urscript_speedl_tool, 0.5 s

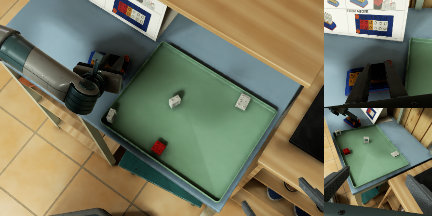R 233 896 122, -28 65 71, 93 0 36, 128. L -161 1073 551, 19 66 73, 97 0 -25, 30. Camera 1140, -2 94 35, 100 2 0

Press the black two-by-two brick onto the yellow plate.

speedl(in_tool([0.000, 0.001, 0.000, 0.00, 0.00, 0.00]), a=5) # right
rq_move(0) # right
speedl(in_tool([-0.002, 0.002, 0.004, 0.00, 0.00, -0.02]), a=5) # left
rq_move(214) # left
